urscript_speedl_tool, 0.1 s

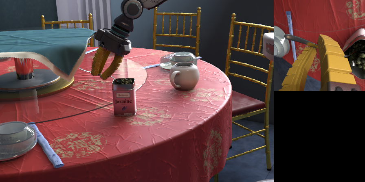R -144 351 1271, -49 87 -7, 64 42 65, 13. Camera 1254, -2 31 95, 100 5 0

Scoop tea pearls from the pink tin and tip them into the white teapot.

speedl(in_tool([0.000, 0.000, 0.000, 0.00, 0.00, 0.00]), a=5)
rq_move(231)
